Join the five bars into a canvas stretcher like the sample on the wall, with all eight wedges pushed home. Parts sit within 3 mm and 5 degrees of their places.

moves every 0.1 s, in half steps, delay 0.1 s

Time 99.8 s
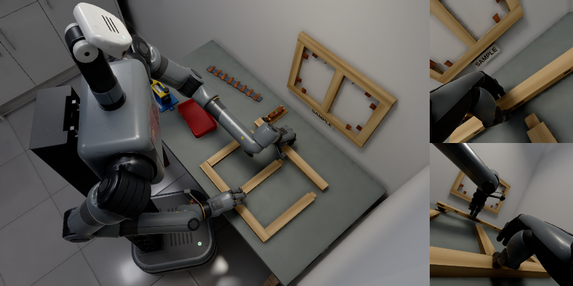C561 R508798356556574537576437511024t517527623i525567624m506567624r487540567e393729312 L562796407503600500420503440029t517476623i526430624m506430624r486457556e467735445

hold
hold
Rt499487502 L498514495497504501500
L495526488497506501500
L494526490
L497520496500502500500
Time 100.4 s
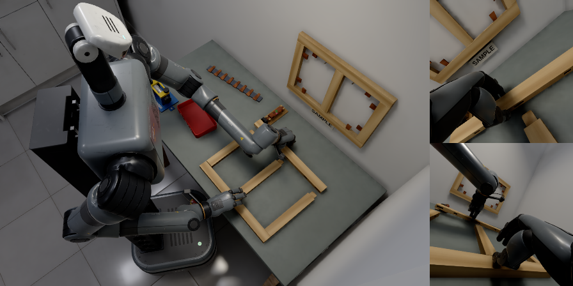C561 R508798356556574537576437511024t517526623i525567624m506567624r487540567e393729312 L562799405503600499419502442029t517476623i526430624m506430624r486457556e467736445

hold
Rt498487501
hold
hold
hold
L502500496500504500500
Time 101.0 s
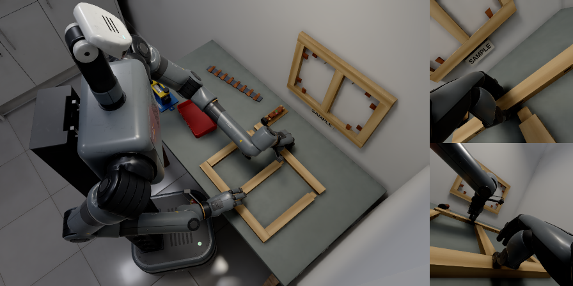C561 R508798356556574537576437511024t517527623i525567624m506567624r487540567e393729312 L561801405503600499418502443029t517476623i526430624m506430624r486457556e467736444

L499500493499508502500
L497500494
L491502495
L491500495
L490500497
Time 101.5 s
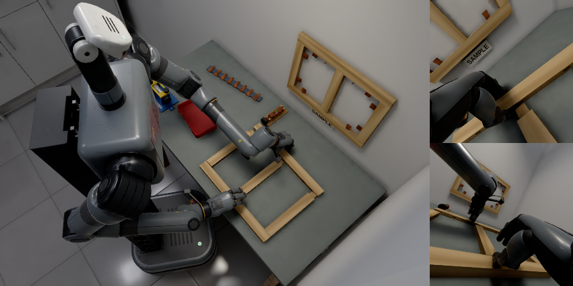C561 R508798356556574537576437511024t517527623i525567624m506567624r487540567e393729312 L560802404502600498416501445029t517476623i526430624m506430624r486457556e466736445

L491500495
L489500494
L490500493
L492500493
L494500490
